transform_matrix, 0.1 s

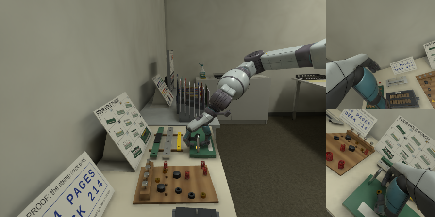R 647 -367 29, 1 0 -100, 100 -2 1, 14, tips 24 34 134, 26 83 135, 9 55 93. L 725 149 589, 0 0 -100, -99 -12 0, 119, tips 22 14 152, 30 -130 154, 6 -130 154. Camera 868 541 479, -7 -96 -26, -100 8 -4
right matrix: 0.021 1.000 0.010 0.647 1.000 -0.021 0.002 -0.367 0.002 0.010 -1.000 0.029; gripper: 0.014; thumb: 0.024 0.034 0.134; index: 0.026 0.083 0.135; middle: 0.009 0.055 0.093
left matrix: 0.117 -0.993 -0.001 0.725 -0.993 -0.117 0.002 0.149 -0.002 0.000 -1.000 0.589; gripper: 0.119; thumb: 0.022 0.014 0.152; index: 0.030 -0.130 0.154; middle: 0.006 -0.130 0.154

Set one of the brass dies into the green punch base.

right matrix: 0.021 1.000 0.011 0.647 1.000 -0.021 0.002 -0.367 0.002 0.011 -1.000 0.025; gripper: 0.015
left matrix: 0.117 -0.993 0.000 0.725 -0.993 -0.117 0.002 0.149 -0.002 0.000 -1.000 0.590
